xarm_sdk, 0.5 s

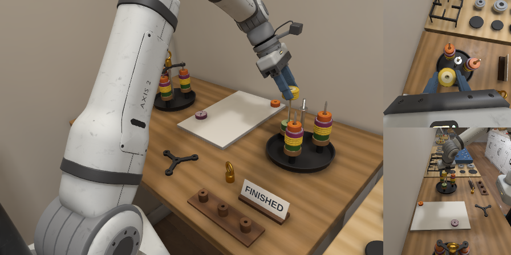R 643 177 1037, 23 -44 -87, -88 -47 0, 41. Base. Camera 72 -319 1393, 39 76 -52, 85 -52 -11
arm.set_servo_cartesian([642.8, 176.7, 1037.3, -179.8, -29.7, -62.1])
arm.set_gripper_position(319)
base.move(0.0, 0.0, 0.0)

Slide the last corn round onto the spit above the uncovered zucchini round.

arm.set_servo_cartesian([642.2, 176.4, 968.8, -179.8, -29.7, -62.0])
arm.set_gripper_position(291)
base.move(0.2, 0.0, 0.0)
